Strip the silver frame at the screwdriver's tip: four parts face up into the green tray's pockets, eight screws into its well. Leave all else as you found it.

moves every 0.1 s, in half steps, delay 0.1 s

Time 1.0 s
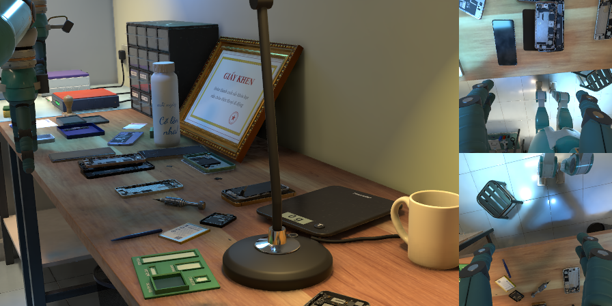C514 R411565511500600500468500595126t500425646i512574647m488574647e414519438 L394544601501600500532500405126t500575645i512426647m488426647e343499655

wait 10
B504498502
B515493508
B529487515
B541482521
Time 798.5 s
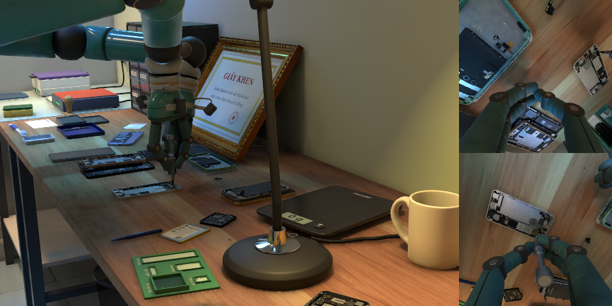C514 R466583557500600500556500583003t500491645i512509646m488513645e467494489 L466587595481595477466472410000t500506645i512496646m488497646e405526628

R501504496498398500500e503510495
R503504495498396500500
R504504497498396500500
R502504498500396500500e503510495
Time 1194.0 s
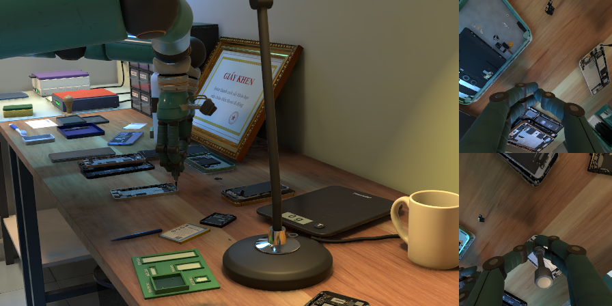C514 R470583554500600500467500406004t500490645i512509646m488513646e470504482 L466587595481595477467472410000t500506645i512496646m488497646e405526628

R498502500
hold
R500504500
R500504500
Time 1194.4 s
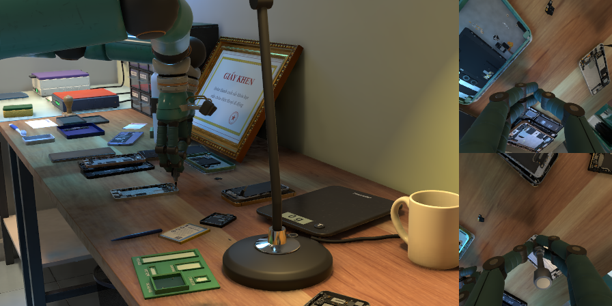C514 R470583554500600500467500406004t500490645i512509646m488513646e470504482 L466587595481595477466472410000t500506645i512496646m488497646e405526628

R500506500
Rt500517492i500493497m500482492
Rt500519490i500491496m500480491
R500506500t500521488i500489495m500478489
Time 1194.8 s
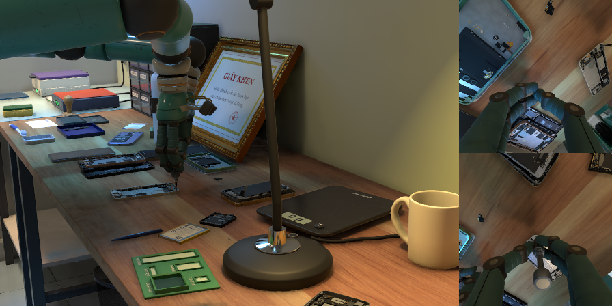C514 R470584554500600500467500406003t500490645i512509646m488513646e470505482 L466587595481595477467472410000t500506645i512496646m488497646e405526628

Rt500516492i500494497m500482492
Rt500514494i500495498m500483493
hold
Rt500514493
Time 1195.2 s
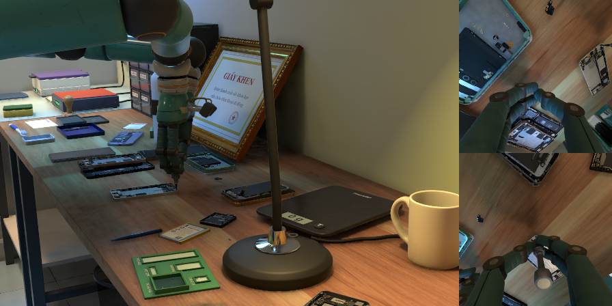C514 R470584554500600500467500406004t500490645i512509646m488513646e470505482 L466587595481595477466472410000t500506645i512496646m488497646e405526628

hold
hold
hold
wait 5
R500496500
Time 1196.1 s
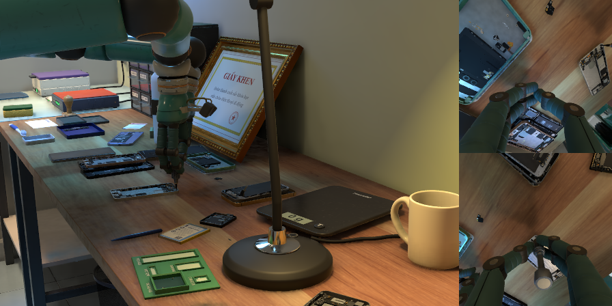C514 R470584554500600500467500406004t500490645i512509646m488513646e470505482 L466587595481595477467472410000t500506645i512496646m488497646e405526628

R500492500
R500492500
hold
R498500500
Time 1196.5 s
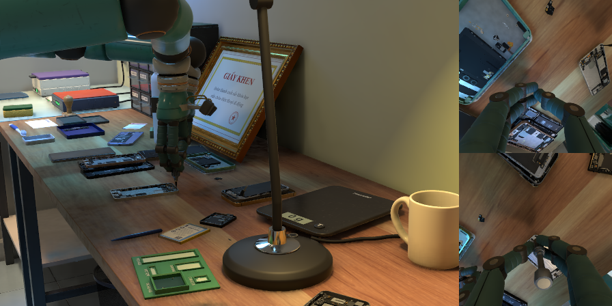C514 R470583554500600500467500406004t500490645i512509646m488513646e470504482 L466587595481595477467472410000t500506645i512496646m488497646e405526628

R496500501
R496502501
hold
R500504500
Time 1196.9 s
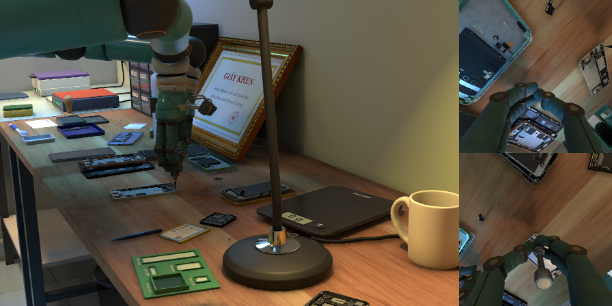C514 R470583554500600500466500406004t500490645i512509646m488513646e470504482 L466587595481595477467472410000t500506645i512496646m488497646e405526628

R500504500
R500504500
R500506500
Rt500515493i500493498m500482492
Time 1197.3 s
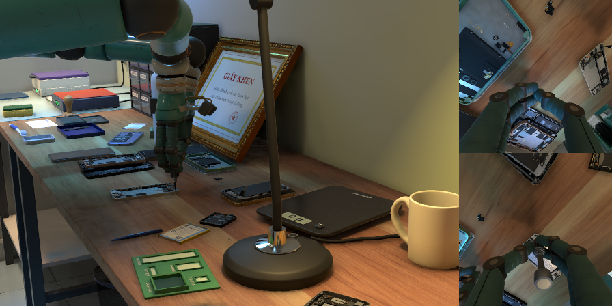C514 R470584554500600500466500406004t500490645i512509646m488513646e470505482 L466587595481595477466472410000t500506645i512496646m488497646e405526628

Rt500517491i500492497m500480491
Rt500520490i500490496m500478490
Rt500521489i500489495m500478489
hold
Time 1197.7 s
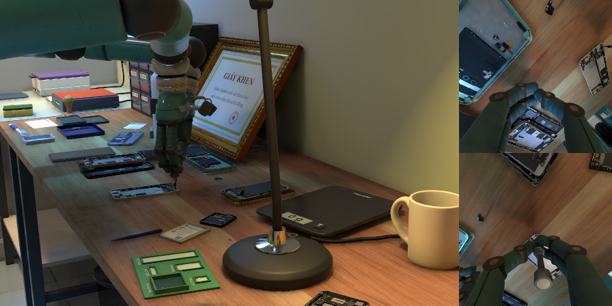C514 R470584554500600500467500406003t500491645i512509646m488513646e470505482 L466587595481595477467472410000t500506645i512496646m488497646e405526628

hold
hold
hold
hold
